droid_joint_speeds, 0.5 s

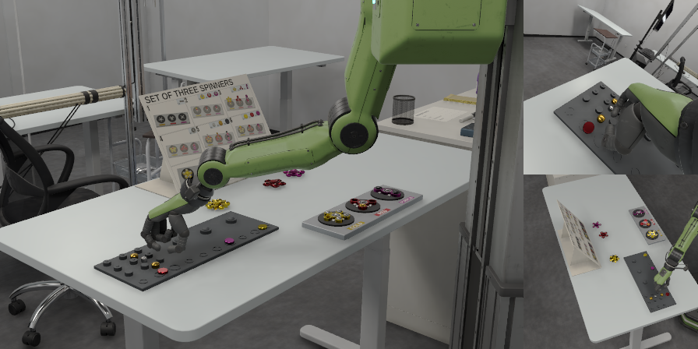R joints 6 11 70 -40 30, 513 -262 36, 5 12 -99, 91 -42 0, 8, tips 17 31 106, 18 63 108, 6 44 74, -10 40 66. Torso joints 907. Camera 283 1114 668, 2 -95 -32, -100 -2 0

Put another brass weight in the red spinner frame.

[0.08, -0.04, -0.17, 0.10, -0.08, 0.91, 0.000, 0.000, 0.000, 0.000, 0.000, 0.000, 0.000, 0.000, 0.000, 0.000, 0.000, 0.000, 0.000]
